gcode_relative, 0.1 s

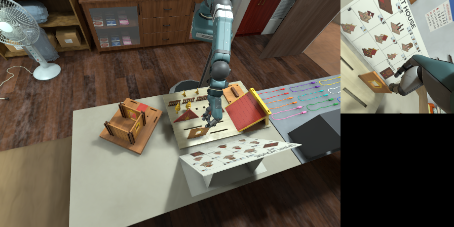R -21 801 979, 27 14 -95, -47 88 0, 12, tips 15 28 124, 15 66 125, 6 43 74. Base. Camera 112 1197 1588, 5 -55 -84, -97 -21 8

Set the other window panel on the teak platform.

G91 G1 X2.1 Y1.0 Z-11.3 A0.0 B0.0 C0.0 S12.0
